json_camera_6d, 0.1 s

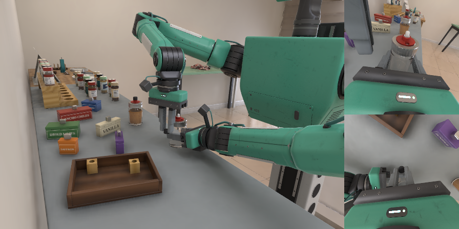R -17 41 723, -4 95 30, -86 -18 48, 17. L 18 64 799, -67 -4 74, 73 -19 65, 58. Base. Camera 355, 3 -95 -31
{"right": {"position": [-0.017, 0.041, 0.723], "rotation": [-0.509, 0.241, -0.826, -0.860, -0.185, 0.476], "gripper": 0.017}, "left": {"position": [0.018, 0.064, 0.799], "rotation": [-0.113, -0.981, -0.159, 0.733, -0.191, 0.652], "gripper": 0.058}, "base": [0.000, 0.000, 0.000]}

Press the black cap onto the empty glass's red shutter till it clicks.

{"right": {"position": [-0.004, 0.008, 0.733], "rotation": [-0.223, 0.295, -0.929, -0.974, -0.101, 0.202], "gripper": 0.000}, "left": {"position": [0.018, 0.064, 0.799], "rotation": [-0.112, -0.981, -0.161, 0.733, -0.191, 0.653], "gripper": 0.052}, "base": [0.000, 0.000, 0.000]}
